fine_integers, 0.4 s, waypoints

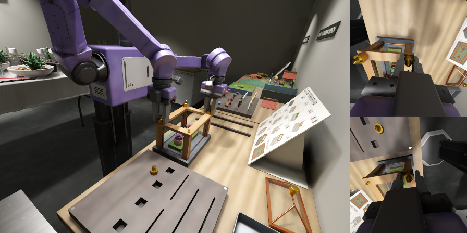R 371 -136 128, 0 0 -100, -100 -2 0, 34. L 487 67 127, 0 0 -100, 100 -9 0, 24. Base. Camera 689 -560 392, -47 77 -43, 84 54 7
37127,-13606,12760,-22395,22014,25,3449,48735,6682,12710,-23171,-21215,-5,2352,0,0,0

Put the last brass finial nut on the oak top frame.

37945,-15118,16476,-27841,14519,19,3749,48676,6618,12697,-23299,-21078,9,37,-4,1,-1
